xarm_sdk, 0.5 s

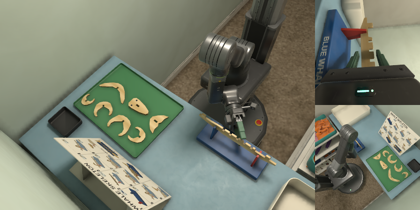R 409 247 105, 70 72 1, -1 0 100, 52. Base. Camera 951 363 1185, -36 -39 -85, -65 75 -7
arm.set_servo_cartesian([408.9, 247.0, 105.0, 89.6, 0.1, 135.9])
arm.set_gripper_position(401)
base.move(0.0, 0.0, 0.0)

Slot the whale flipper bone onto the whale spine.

arm.set_servo_cartesian([392.1, 227.8, 108.2, 90.1, -0.5, 136.6])
base.move(-0.1, 0.0, 0.0)
